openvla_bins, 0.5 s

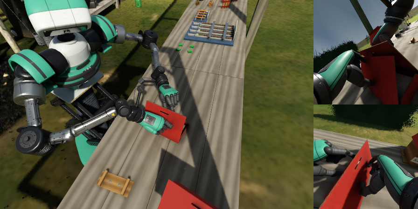R 23 90 810, 28 30 91, 87 32 -37, 35, tips 15 12 111, 15 81 112, 6 43 74, -9 40 66, -21 39 59. L 61 35 843, 18 98 12, -33 -5 94, 45, tips 14 -5 125, 14 -86 126, 6 -44 66, -10 -40 59, -21 -40 54. Base. Camera 1537, -3 -68 -74

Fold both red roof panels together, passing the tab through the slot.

129 127 130 118 124 133 93 128 128 128 128 128 128 128 128 128 128 128 128 128 128 128 129 127 129 122 126 130 144 128 130 128 128 126 128 128 128 132 128 128 131 128 128 130 128 128 128
